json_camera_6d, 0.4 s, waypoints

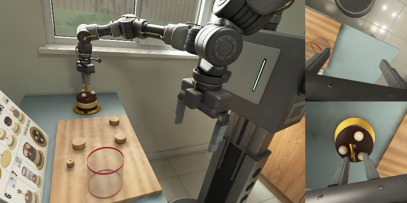R -398 -112 1120, -13 89 43, 79 35 -50, 30. L 102 74 460, -12 89 43, 52 43 -74, 110. Base. Camera 615, 12 -89 -43
{"right": {"position": [-0.398, -0.112, 1.120], "rotation": [0.595, -0.278, 0.754, 0.794, 0.350, -0.498], "gripper": 0.030}, "left": {"position": [0.102, 0.074, 0.460], "rotation": [0.845, -0.140, 0.516, 0.521, 0.428, -0.738], "gripper": 0.110}, "base": [0.000, 0.000, 0.000]}

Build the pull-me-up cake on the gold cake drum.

{"right": {"position": [-0.379, -0.080, 1.012], "rotation": [0.160, -0.344, 0.925, 0.972, 0.219, -0.086], "gripper": 0.030}, "left": {"position": [0.103, 0.074, 0.459], "rotation": [0.845, -0.139, 0.516, 0.521, 0.429, -0.738], "gripper": 0.110}, "base": [0.000, 0.000, 0.000]}
